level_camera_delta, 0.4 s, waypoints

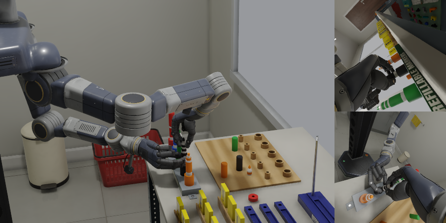R 24 780 1500, 0 100 -1, -75 0 66, 8, tips 15 36 124, 24 60 125, 7 59 125, -10 40 63, -21 39 57. L 17 834 1501, 100 6 8, -8 0 100, 12, tips 15 -32 124, 24 -59 126, 7 -60 126, -10 -43 56, -22 -41 51. Base. Camera 905, -2 41 91, 100 4 0

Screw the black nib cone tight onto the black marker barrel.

R497500497500598499492t501512496i499493498m499493497r500500495l500500497 L500500500500500500488t502481493i498513495m499508497r500500500l500500500 B500500500
